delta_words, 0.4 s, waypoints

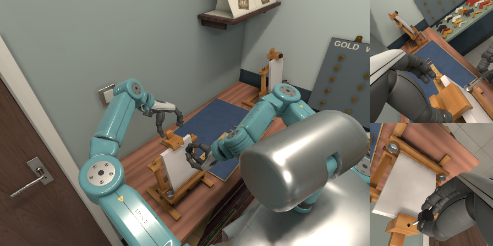R -11 569 531, -69 17 70, -13 93 -36, 17, tips 16 29 124, 24 61 126, 6 62 125. L -81 527 605, 12 98 -13, -72 0 -70, 66, tips 15 -6 124, 24 -87 125, 6 -87 125. Base. Camera 1696, -4 64 77, 100 6 0

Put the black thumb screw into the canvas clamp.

R right 0 close 14t503514496i498492497m500495498 L right 5 down 53 near 7 tipnear 1 ccw 1 tipright 1 close 1t500500500i500500500m500500500 B500500500
